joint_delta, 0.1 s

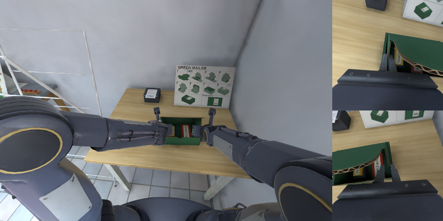R joints -86 27 -79 130 4 4 10, 454 -158 923, 68 0 -73, -5 -100 -5, 18. L joints -52 24 -18 122 -81 32 105, 463 43 915, 69 0 -72, 5 -100 5, 2. Torso joints 412. Base. Camera 54 3 1430, 73 3 -69, 4 -100 0

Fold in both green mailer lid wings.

R347488354502477576490505 L507501502498511492486498 B500500500
